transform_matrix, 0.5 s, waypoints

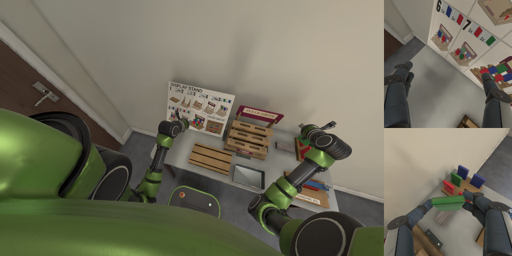R 580 -477 219, 48 -53 -70, -73 -69 2, 54, tips 0 -36 145, 12 35 147, -12 36 146. L 500 228 111, 47 33 -82, 57 -82 0, 126, tips 0 75 145, 12 -74 147, -12 -74 147. Base. Camera 98 20 808, 49 16 -86, 30 -95 0
right matrix: 0.489 -0.727 0.482 0.580 -0.496 -0.686 -0.533 -0.477 0.718 0.022 -0.696 0.219; gripper: 0.054; thumb: 0.000 -0.036 0.145; index: 0.012 0.035 0.147; middle: -0.012 0.036 0.146
left matrix: 0.675 0.571 0.467 0.500 0.468 -0.821 0.326 0.228 0.570 -0.001 -0.822 0.111; gripper: 0.126; thumb: 0.000 0.075 0.145; index: 0.012 -0.074 0.147; middle: -0.012 -0.074 0.147
base: 0.000 0.000 0.000

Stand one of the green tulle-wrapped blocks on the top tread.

right matrix: 0.705 -0.264 0.658 0.594 -0.179 -0.964 -0.196 -0.267 0.687 0.021 -0.727 0.228; gripper: 0.039; thumb: 0.000 -0.025 0.144; index: 0.012 0.026 0.145; middle: -0.012 0.026 0.145
